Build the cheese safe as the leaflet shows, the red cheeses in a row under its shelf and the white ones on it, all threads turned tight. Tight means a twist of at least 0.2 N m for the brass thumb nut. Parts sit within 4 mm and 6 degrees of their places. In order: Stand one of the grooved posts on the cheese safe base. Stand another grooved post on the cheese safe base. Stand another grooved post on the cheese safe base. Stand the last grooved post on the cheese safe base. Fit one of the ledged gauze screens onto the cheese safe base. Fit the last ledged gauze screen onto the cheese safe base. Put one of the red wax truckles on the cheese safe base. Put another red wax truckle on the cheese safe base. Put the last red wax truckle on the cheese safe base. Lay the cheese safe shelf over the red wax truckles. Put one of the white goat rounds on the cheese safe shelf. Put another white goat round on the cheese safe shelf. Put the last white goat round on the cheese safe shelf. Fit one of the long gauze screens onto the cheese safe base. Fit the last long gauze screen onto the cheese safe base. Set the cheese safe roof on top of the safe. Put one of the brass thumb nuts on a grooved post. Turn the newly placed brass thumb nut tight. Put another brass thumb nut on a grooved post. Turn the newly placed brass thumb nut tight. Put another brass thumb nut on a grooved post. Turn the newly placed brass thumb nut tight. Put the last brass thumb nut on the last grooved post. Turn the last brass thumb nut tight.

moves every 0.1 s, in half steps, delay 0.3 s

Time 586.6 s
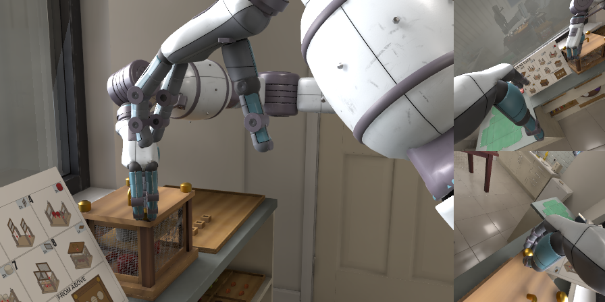C514 R462592510501600505494505400018t520539653i534577655m509577654e535546616 L494536415500600500595500468119t521514652i530370654m506370654e576562353

R502498499498572501500
R502498499498572501500
R502500499499574503500e503484501
R502500499501574502500e492524490
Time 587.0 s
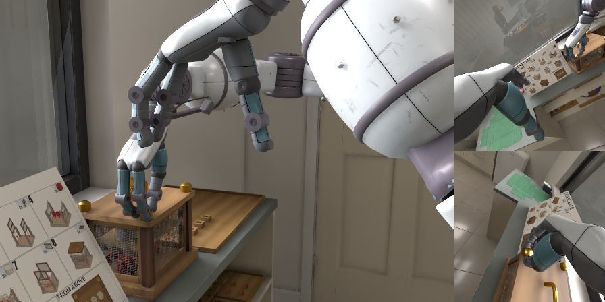C514 R463592510503600504441506419017t520539653i534577655m509577654e539535624 L494536415500600500595500468119t521514652i530370654m506370654e576562353

R501500497500578500500
R501500497500586500500
R501500497503592501500
R501500497503598501500e472472425
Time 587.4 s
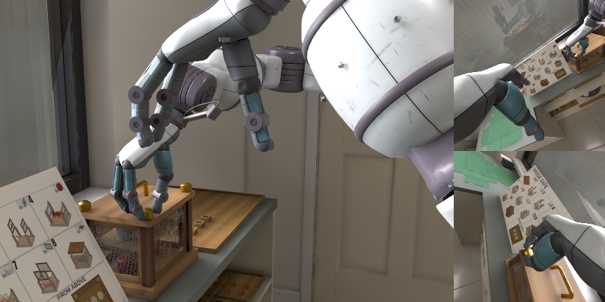C514 R463592510504600502410505456017t520539653i534577655m508576654e539534623 L494536415500600500595500468119t521514652i530370654m506370654e576562353

R499500498503602501500
R498500496504604498500t503510498m500497500e467488403
R498502496504604498500e469490396
R498500496504604498500e477472391
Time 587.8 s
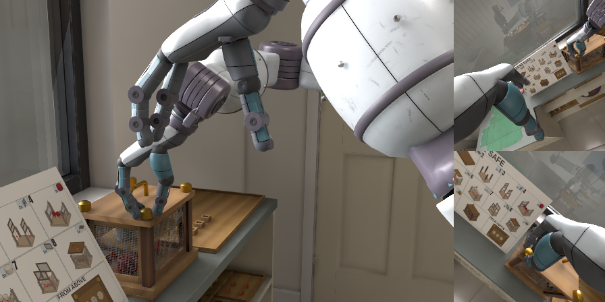C514 R463591510505600499403505524017t521539653i534577655m508576654e535531613 L494535415500600500595500468119t521514652i530370654m506370654e576562353

R499498498504604498500e481480395
R499500498504604498500e484502403
R502508499503600497500e488496406
R499504498504588498500e498464416
